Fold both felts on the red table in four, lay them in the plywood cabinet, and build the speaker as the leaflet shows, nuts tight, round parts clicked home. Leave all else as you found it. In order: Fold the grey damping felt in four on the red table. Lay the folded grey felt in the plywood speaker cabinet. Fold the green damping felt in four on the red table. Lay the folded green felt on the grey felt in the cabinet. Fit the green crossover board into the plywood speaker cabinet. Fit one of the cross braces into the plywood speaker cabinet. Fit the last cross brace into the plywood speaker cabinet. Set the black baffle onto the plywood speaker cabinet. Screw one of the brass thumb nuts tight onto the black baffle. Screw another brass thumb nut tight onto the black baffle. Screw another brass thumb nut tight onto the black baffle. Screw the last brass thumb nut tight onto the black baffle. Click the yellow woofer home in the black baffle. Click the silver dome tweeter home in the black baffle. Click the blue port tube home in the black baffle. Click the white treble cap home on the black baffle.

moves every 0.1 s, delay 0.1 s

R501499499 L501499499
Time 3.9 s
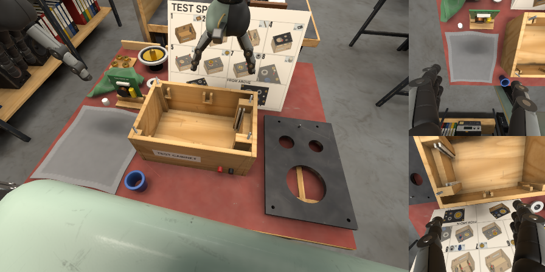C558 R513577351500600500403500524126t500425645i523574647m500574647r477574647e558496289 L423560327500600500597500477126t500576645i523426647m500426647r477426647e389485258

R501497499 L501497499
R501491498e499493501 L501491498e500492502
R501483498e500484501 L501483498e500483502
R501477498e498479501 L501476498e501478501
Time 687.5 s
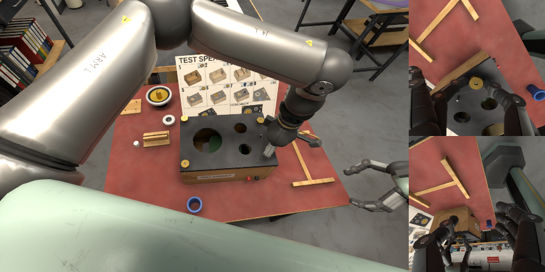C558 R607630285443582507488500401070t500455645i523544647m500543647r477543647e643554207 L553629317500600500441500419025t500520646i523400632m500478647r477398629e483536325

Lt500476488i500503503m500539479r500506505
L499499499500502500500t500473486i500505504m500542476r500506505
L499499499500511500500t500473486i500505504r500506505e503494497
L499499499500523500500i500505504r500506505
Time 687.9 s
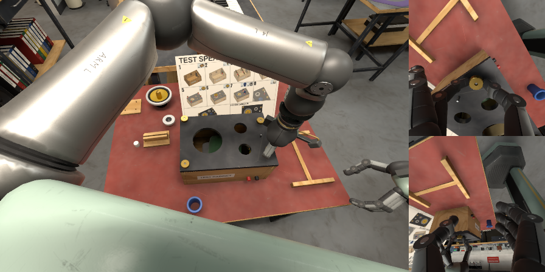C558 R607630285443582507488500401070t500455645i523544647m500543647r477543647e643554207 L553629317500600500439500421020t500519644i523405636m500481646r477403634e483536325

L499499499500537500500i500504503r500507505
L499499499500547500500i500503502r500507504
L499499499500551500500r500507504e505484493
L499499499500553500500i500502501r500507504
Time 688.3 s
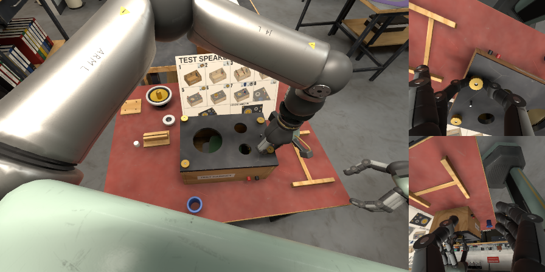C558 R607630285443582507488500401070t500455645i523544647m500543647r477543647e643554207 L553629317500600500405500468020t500518644i523410639m500481646r477412640e484532324

L499499499500554500500i500502501r500507504
L499499499499553500500i500503502r500507503e506485491
L499499499499553501500i500504502
L499499498500553501500r500503501
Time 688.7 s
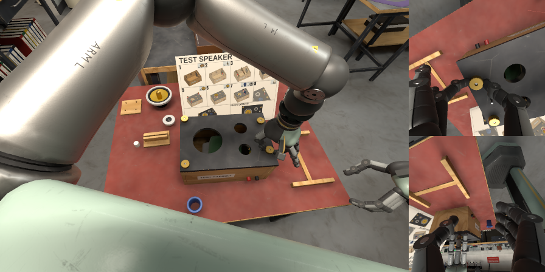C558 R607630285443582507488500401070t500455645i523544647m500543647r477543647e643554207 L553629317500600499411500546020t500518644i523413641m500481646r477420644e486525321

L498499498500553500500
L498499498500554500500i500503501
L498499498500553500500e505493493
L498499498500553500500i500504502e503500498
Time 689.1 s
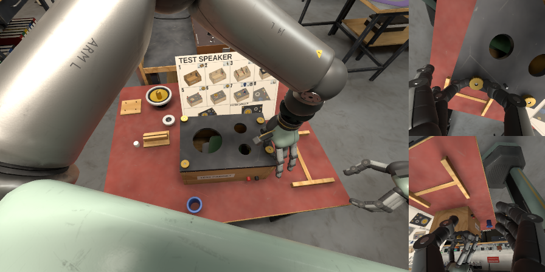C558 R607630285443582507488500401070t500455645i523544647m500543647r477543647e643554207 L553629317500600500472500596020t500519644i523418643m500481646r477422645e487518317

L498499498500553500500i500504502e503501499
L498499498500553500500e503500498
L498499498500553501500e502503500
L497499498500553501500
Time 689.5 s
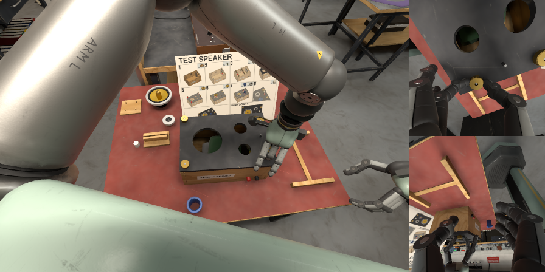C558 R607630285443582507488500401070t500455645i523544647m500543647r477543647e643554207 L553629317500600500549500587020t500519644i523421645m500481646r477422645e488517316

L497499499500552500500e502500499
L497499499500553500500e500504502
L497499499500553500500e501503501
L497499499500553500500e502501499
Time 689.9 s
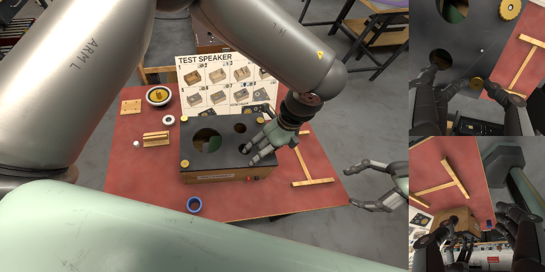C558 R607630285443582507488500401070t500455645i523544647m500543647r477543647e643554207 L553629317500600500597500526020t500519644i523422645m500481646r477422645e488518316

L497499499500553500500e501503501
L498499500500553500500e502501499
L498499500500553500500e503501499
L498499500500553500500e501503501
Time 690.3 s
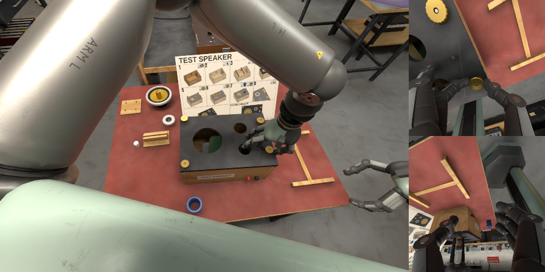C558 R607630285443582507488500401070t500455645i523544647m500543647r477543647e643554207 L553629317500600500586500448020t500519644i523422645m500481646r477422645e488517316

L498499500500553500500e503502499
L498499500500554500500e502500498
L498499500500553500500
L498499500500550500500
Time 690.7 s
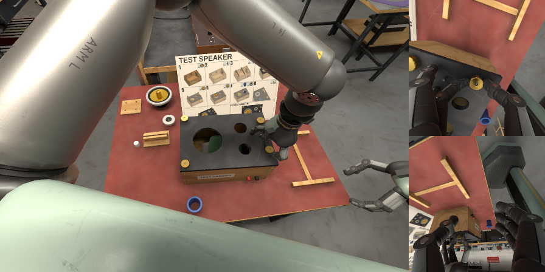C558 R607630285443582507488500401070t500455645i523544647m500543647r477543647e643554207 L553629317500600500523500403020t500519644i523422645m500481646r477422645e488517316

L499499500500542500500
L499499500500530500500
L499499500500516500500
hold
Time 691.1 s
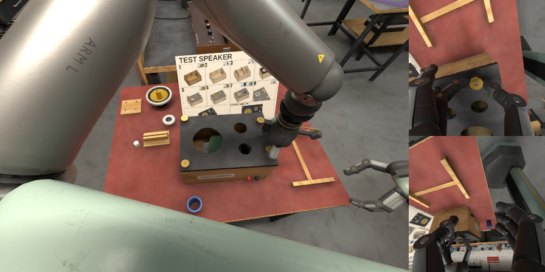C558 R607630285443582507488500401070t500455645i523544647m500543647r477543647e643554208 L553629317500600500468500405020t500519644i523422645m500481646r477422645e490513312

hold
L498499500t500479490m500532484
L497499500t500493497m500512496
Lt500501500m500500501
L498499499501497500500m500499500
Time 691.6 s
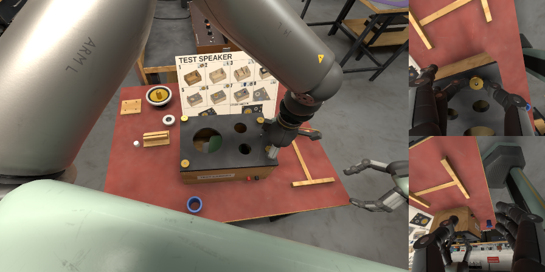C558 R607630285443582507488500401070t500455645i523544647m500543647r477543647e643554207 L553629317500600500466500406021t500519644i523422645m500481646r477422645e490512312

L498499499501478500500
L498499499500457500500t500500499m500499499
L499499499500448500500t500502499m500498499
L500499499500446500500t500503500m500496500
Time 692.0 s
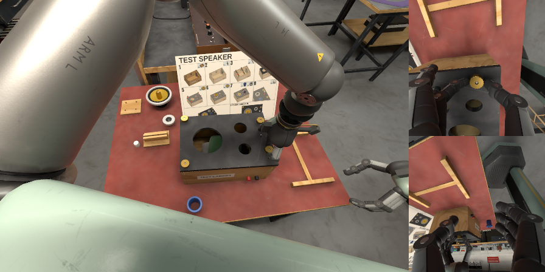C558 R607630285443582507488500401070t500455645i523544647m500543647r477543647e643554208 L553629317500600500499500400025t500522645i523422645m500479646r477422645e489515314

L499500499500446499500t500503500m500498500
L499500499501447500500
L499499498501447500500t500501500
L499499498501446500500t500501500i500497499r500497499
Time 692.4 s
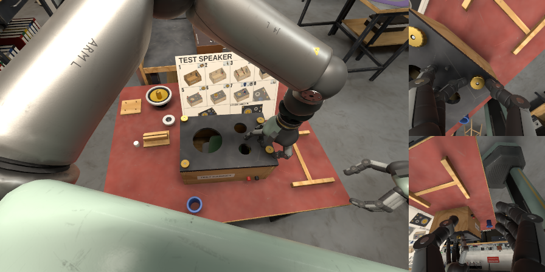C558 R607630285443582507488500401070t500455645i523544647m500543647r477543647e643554207 L553629317500600500571500430031t500525644i523422645m500476646r477422645e486522319

L499499499500446500500i500487493m500499500r500488494
L499499499500446499500t500501500i500486492r500486492
L499499499501447499500i500487492r500487492
L499500499501446500500t500501501i500489492m500499501r500488491e501512503
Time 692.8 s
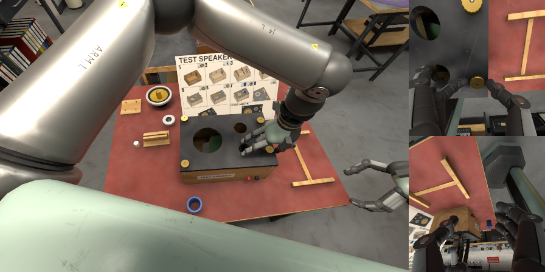C558 R607630285443582507488500401070t500455645i523544647m500543647r477543647e643554207 L553629317500600500600500504032t500525644i523412640m500476646r477412640e484529323

L499500499500446500500i500491493r500490492e503505500
L499499499500447500500t500501500r500493494e503499498
L498499499500446500500e502500499
L498499499500446500500i500497497e502501499
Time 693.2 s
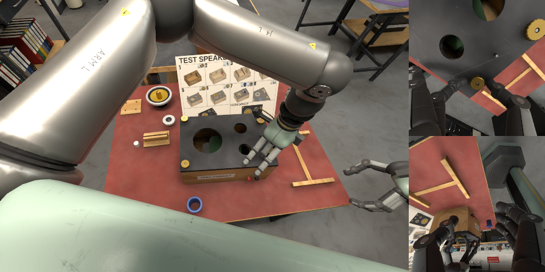C558 R607630285443582507488500401070t500455645i523544647m500543647r477543647e643554207 L553629317500600500566500575034t500526645i523401632m500475647r477400631e484532324

L499499499501447500500e502501499
L499499499501447500500i500498498e501499499
L499500499500447499500i500497497r500499500e501502500
L498500500500450499500e501498499
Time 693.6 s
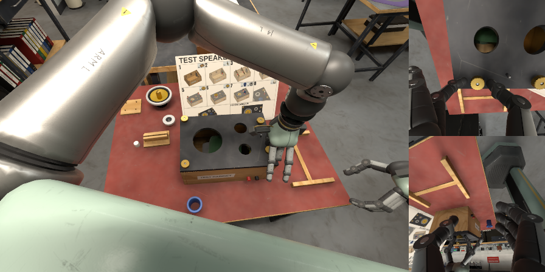C558 R607630285443582507488500401070t500455645i523544647m500543647r477543647e643554207 L553629316500600500491500600034t500527645i523400632m500475647r477398629e484532324

L498499500500468500500
Li500497498
hold
hold
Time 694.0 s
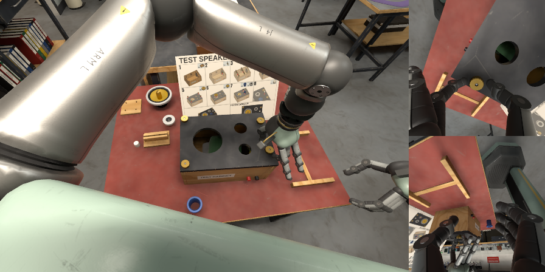C558 R607630285443582507488500401070t500455645i523544647m500543647r477543647e643554207 L553629317500600500445500584034t500527645i523400631m500475647r477397629e484531324

Lt500497500m500504499
L499500499t500494500m500508499
Lt500490500m500510500
Lt500497500m500501500
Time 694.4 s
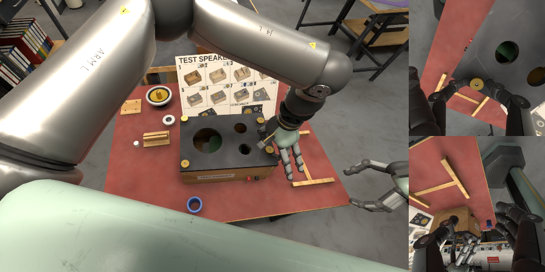C558 R607630285443582507488500401070t500455645i523544647m500543647r477543647e643554207 L553629317500600499446500584029t500525645i523398629m500478646r477397629e484531324

Lt500489496i500502502m500518493r500502501
Lt500474487i500506505m500540476r500504503
Lt500462475m500553456r500506505
Lt500464478i500506505m500551460r500506505
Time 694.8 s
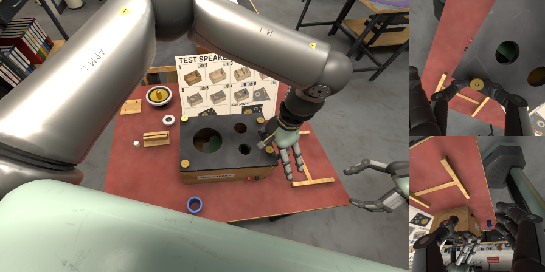C558 R607630285443582507488500401070t500455645i523544647m500543647r477543647e643554207 L553629317500600499446500584021t500520644i523400631m500482646r477400631e484532324

L499498499500504500500t500466480i500506505m500549464r500506505
L499498499500513500500t500466480i500507505m500550463r500507505
L499498499500525500500t500465479i500507505m500551462r500507504
L499498499500536500500m500551461r500507504
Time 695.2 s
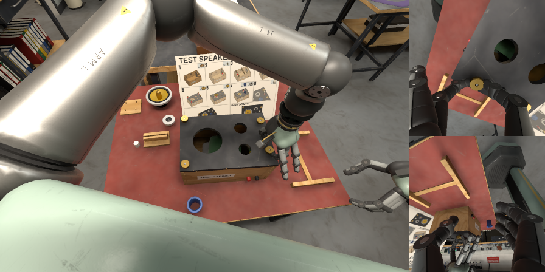C558 R607630285443582507488500401070t500455645i523544647m500543647r477543647e643554207 L553630317500600499453500588019t500519643i523407637m500482645r477407637e484531323

L499498499500542500500t500464478i500505503m500552459r500507504e506486492
L499498499500543500500t500462476i500503502m500554456r500507504
L499498499500543500500i500503501r500507504
L499498499500543499500i500502501r500506503
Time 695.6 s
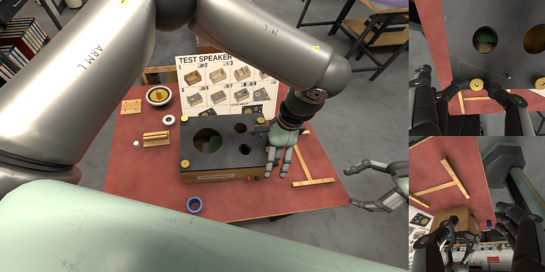C558 R607630285443582507488500401070t500455645i523544647m500543647r477543647e643554207 L553630317499600499510501599019t500519643i523413641m500482645r477416642e486526321

L499498499500543499500
L499498498500544500500i500504502r500503501e507485489
L499498498500544500500
L499498498500543500500e505492493
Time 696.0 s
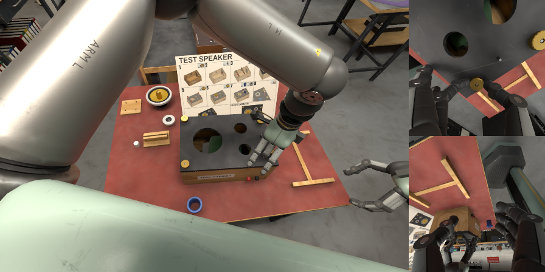C558 R607630285443582507488500401070t500455645i523544647m500543647r477543647e643554207 L553630317500600500569500572019t500519643i523416642m500482645r477421645e487520317

L499498498500544500500i500503501e503498497
L498499498500543500500e501502500
L498499498500544500500i500503501
L498499498500544500500e501501500
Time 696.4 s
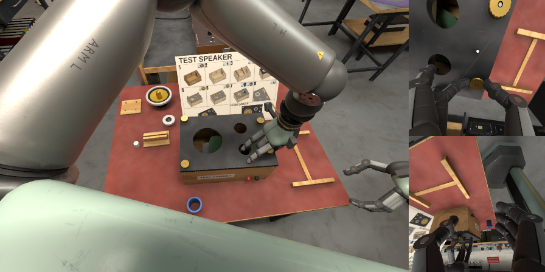C558 R607630285443582507488500401070t500455645i523544647m500543647r477543647e643554207 L553630317500600500599500516019t500519643i523420644m500482645r477423645e488518316

L498499498500544500500e500504502
L498499498499544500500e501505502
L498499498499539501500
L497499496500530501500e502502500
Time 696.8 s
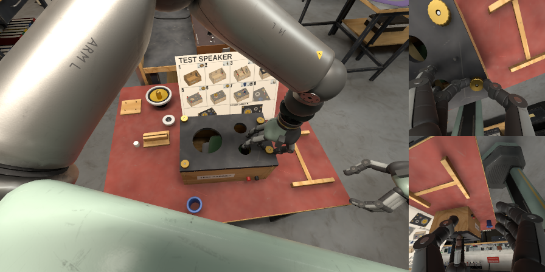C558 R607630285443582507488500401070t500455645i523544647m500543647r477543647e643554207 L554629317500600500587500452018t500519643i523422645m500483645r477423645e488518316

L496499496500520500500e500506503
L496499497e499505503
hold
L497499498500501500500
